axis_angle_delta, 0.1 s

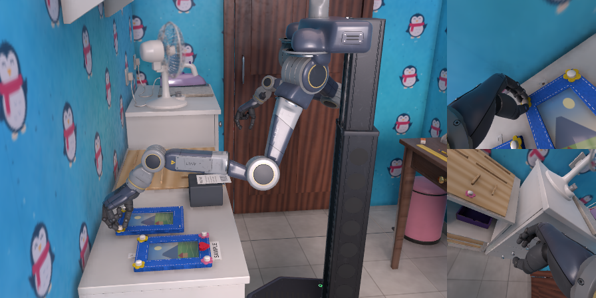R 282 -519 94, 0 0 -100, 100 -9 0, 31, tips 15 24 124, 24 70 126, 6 69 125, -10 40 66, -21 39 60. L 603 339 33, 0 0 -100, -97 -22 0, 8, tips 16 -35 125, 24 -57 125, 7 -58 125, -11 -42 57, -22 -41 52. Base. Camera 186 1383 640, 10 -94 -33, -99 -10 0

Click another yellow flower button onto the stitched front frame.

right position: 0.0 0.0 0.0; thumb: 0.0 0.0 0.0; middle: 0.0 0.0 0.0; ring: -0.1 0.0 0.0; little: 0.1 0.0 0.0
left position: 0.0 0.0 -0.1; gripper: 1.0; thumb: 0.0 0.2 0.0; index: 0.0 -0.2 0.0; middle: 0.0 -0.2 0.0; ring: 0.0 0.0 0.0; little: 0.0 0.0 0.0
base: 0.0 0.0 0.0
